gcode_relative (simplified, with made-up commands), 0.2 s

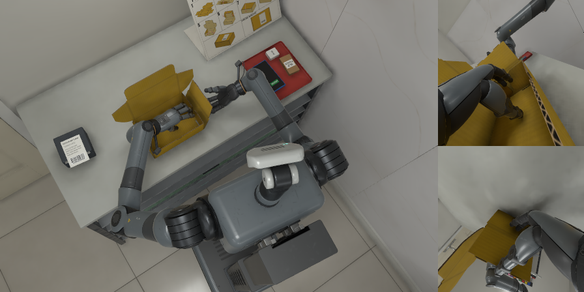R 562 -63 102, 10 96 25, -3 26 -97, 96, tips 17 -11 123, 29 103 124, 6 104 125, -18 102 121. L 532 52 39, 12 -47 -87, -17 86 -49, 71, tips 17 -9 126, 28 -97 125, 6 -98 125, -17 -98 121. Base. Camera -86 245 1572, 28 -18 -94, -43 -90 4

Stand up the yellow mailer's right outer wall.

T1 G91 G1 X0.0 Y1.1 Z-0.4
T1 M100 (ring) 0.3 1.1 -0.2
T2 G91 G1 X-1.0 Y2.1 Z-1.2 A0.9 B0.1 C0.1 S85.7
T2 M100 (thumb) -1.3 -8.2 2.4
T2 M100 (index) 0.5 1.7 0.5
T2 M100 (middle) 0.0 0.9 0.1
T2 M100 (ring) -0.4 3.2 0.0
